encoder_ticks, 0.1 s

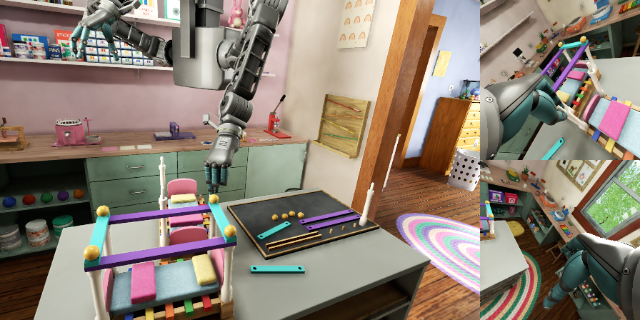R joints 112 15 -91 92 -105 86 -102, 544 49 517, 0 0 -100, 100 0 0, 96, tips 15 -12 123, 21 106 124, 4 106 125, -13 107 122. L joints -49 137 -9 94 16 -11 139, 551 540 214, 4 1 -100, -93 -36 -4, 0, tips 15 -35 125, 16 -55 126, 7 -44 66, -10 -42 59. Torso joints 605. Base. Camera 1006 909 507, -79 -51 -34, -56 82 6
3323,2218,1012,3099,858,3023,888,96,15,-12,123,21,106,124,4,106,125,-13,107,122,1492,3609,1946,3122,2226,1924,3625,0,15,-35,125,16,-55,126,7,-44,66,-10,-42,59,605,0,0,2048

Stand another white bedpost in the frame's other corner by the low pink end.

3323,2218,1012,3099,858,3023,889,96,15,-12,123,21,106,124,4,106,125,-13,107,122,1495,3611,1943,3123,2227,1925,3625,5,15,-31,125,15,-59,126,7,-44,65,-10,-42,58,605,0,0,2048
